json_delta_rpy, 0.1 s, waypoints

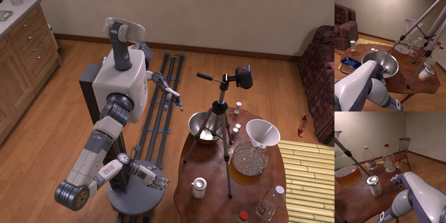R 264 -250 203, 53 47 -70, 74 -67 10, 95, tips 15 -8 124, 21 102 125, 4 102 125, -13 102 122, -28 101 104. L 258 186 236, 14 -79 -60, -98 -20 3, 60, tips 15 5 125, 15 -97 126, 6 -44 74, -10 -40 66, -21 -39 60. Base. Camera 423 -897 1424, -13 66 -74, 98 18 0

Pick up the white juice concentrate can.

{"right": {"position": {"x": -3.9, "y": -9.3, "z": 3.4}, "rotation": {"roll": 6.4, "pitch": -3.7, "yaw": 6.9}, "grip": 0.98, "thumb": {"thumb_x": 0.1, "thumb_y": 0.0, "thumb_z": 0.1}, "index": {"index_x": 0.0, "index_y": -0.7, "index_z": -0.2}, "middle": {"middle_x": 0.0, "middle_y": -0.1, "middle_z": 0.0}, "little": {"little_x": 0.0, "little_y": 0.1, "little_z": 0.2}}, "left": {"position": {"x": 2.4, "y": -28.1, "z": -3.4}, "rotation": {"roll": -3.1, "pitch": 4.8, "yaw": -6.2}, "thumb": {"thumb_x": -0.1, "thumb_y": -0.7, "thumb_z": 0.5}, "index": {"index_x": -0.1, "index_y": -2.3, "index_z": -0.7}, "middle": {"middle_x": 0.0, "middle_y": 0.0, "middle_z": -0.1}, "ring": {"ring_x": -0.1, "ring_y": -0.1, "ring_z": -0.1}, "little": {"little_x": -0.1, "little_y": -0.5, "little_z": 1.6}}, "base": {"forward": -0.1, "left": 0.1, "turn_left": 0.0}}
